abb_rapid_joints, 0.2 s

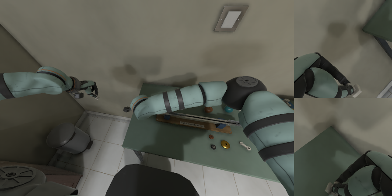R joints 98 17 -91 100 80 -106 150, 459 86 71, 6 1 -100, 99 -9 5, 0, tips 13 34 104, 14 44 105, 5 37 52. L joints 31 111 -32 130 81 -48 64, 437 361 158, 0 0 -100, -100 9 0, 0, tips 13 -34 104, 14 -45 105, 6 -38 53. Torso joints 203. Base. Head 11 41. Camera 165 19 538, 61 15 -78, 20 -98 -3
T_ROB_R: MoveAbsJ [98.1,16.9,-91.0,99.6,80.2,-106.2,149.6], vmax, fine, tool0;
T_ROB_R: g_MoveTo 0.0;
T_ROB_R: Set_thumb [12.8,33.7,104.4];
T_ROB_R: Set_index [13.8,44.5,105.2];
T_ROB_R: Set_middle [5.2,37.4,52.4];
T_ROB_L: MoveAbsJ [31.5,110.6,-32.3,130.0,81.4,-47.6,63.8], vmax, fine, tool0;
T_ROB_L: g_MoveTo 0.0;
T_ROB_L: Set_thumb [13.0,-34.5,104.0];
T_ROB_L: Set_index [13.7,-44.8,105.4];
T_ROB_L: Set_middle [5.6,-38.2,52.9];
Set_torso [203.4];
Set_base [0.0,0.0,0.0];
Set_head [11.4,41.2];

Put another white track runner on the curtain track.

T_ROB_R: MoveAbsJ [98.0,18.2,-91.3,101.1,80.0,-106.3,149.9], vmax, fine, tool0;
T_ROB_R: Set_thumb [14.2,40.5,101.7];
T_ROB_R: Set_index [15.0,37.9,103.1];
T_ROB_L: MoveAbsJ [31.5,110.7,-32.3,130.0,81.4,-47.5,63.7], vmax, fine, tool0;
T_ROB_L: Set_thumb [14.6,-43.3,100.7];
T_ROB_L: Set_index [15.5,-37.0,102.2];
T_ROB_L: Set_middle [5.6,-38.2,52.7];
Set_head [11.3,41.3];
